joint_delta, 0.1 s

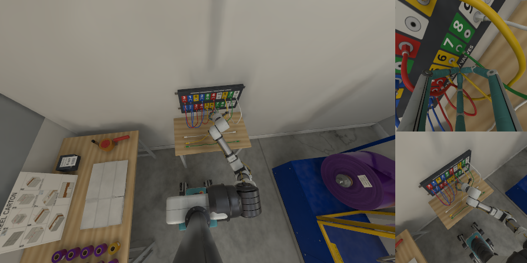R joints 19 21 -25 112 4 -72 -152, 696 -199 172, 79 5 -61, -61 -4 -79, 4, tips 0 -12 200, 7 0 196, -7 0 196. Torso joints 432. Base. Camera 43 -13 1137, 45 -4 -89, -9 -100 0

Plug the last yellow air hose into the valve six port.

R502499499497500500500504t500508499i481494492m518494492 B500500500
